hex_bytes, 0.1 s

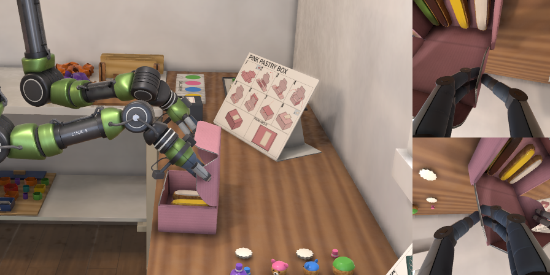R 17 656 1455, 53 70 47, -56 -13 82, 0, tips 0 -8 144, 12 5 145, -12 8 147. L 18 656 1689, 68 69 -25, 19 17 97, 0, tips 0 6 144, 12 -7 146, -12 -9 146. Base. Camera 1690, 1 36 93, 100 -3 0

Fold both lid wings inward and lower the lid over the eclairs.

8058358068907D789AFFF800800800800800800800800800800800800800800800FFF800800800800800800800800800800800800
